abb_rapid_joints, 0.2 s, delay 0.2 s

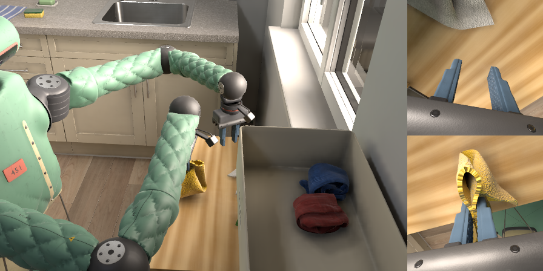R joints 94 12 -83 111 -85 88 94, 569 207 136, -2 13 -99, 9 -99 -13, 7. L joints 77 70 -66 118 91 -102 2, 651 406 117, 0 0 -100, -71 -70 0, 37. Torso joints 468. Camera 897 -750 933, -23 79 -56, 96 29 3
T_ROB_R: MoveAbsJ [93.6,12.2,-83.4,110.8,-84.8,88.1,94.0], vmax, fine, tool0;
T_ROB_R: g_MoveTo 7.3;
T_ROB_L: MoveAbsJ [77.5,69.7,-66.4,118.2,91.3,-102.3,2.2], vmax, fine, tool0;
T_ROB_L: g_MoveTo 36.6;
Set_torso [467.7];

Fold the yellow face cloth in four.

T_ROB_R: MoveAbsJ [90.9,13.4,-84.2,111.3,-87.0,85.6,87.6], vmax, fine, tool0;
T_ROB_R: g_MoveTo 5.5;
